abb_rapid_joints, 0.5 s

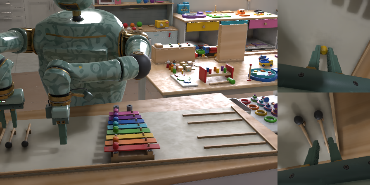R joints 114 6 -104 49 -111 125 -19, 597 -89 936, -24 -8 -97, 30 -95 0, 23. L joints 103 16 -86 67 126 -116 16, 618 99 909, 0 1 -100, 96 28 0, 17. Torso joints 220. Base. Camera 1628 495 1456, -93 -15 -35, -16 99 0
T_ROB_R: MoveAbsJ [113.8,5.6,-104.2,49.2,-111.4,125.0,-19.2], vmax, fine, tool0;
T_ROB_R: g_MoveTo 22.7;
T_ROB_L: MoveAbsJ [103.3,16.2,-85.5,66.8,126.2,-115.6,15.5], vmax, fine, tool0;
T_ROB_L: g_MoveTo 16.9;
Set_torso [219.8];
Set_base [0.0,0.0,0.0];

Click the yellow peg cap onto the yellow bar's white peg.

T_ROB_L: MoveAbsJ [108.1,34.4,-85.1,81.0,135.0,-122.0,15.6], vmax, fine, tool0;
T_ROB_L: g_MoveTo 0.0;
Set_base [-0.1,0.1,0.0];
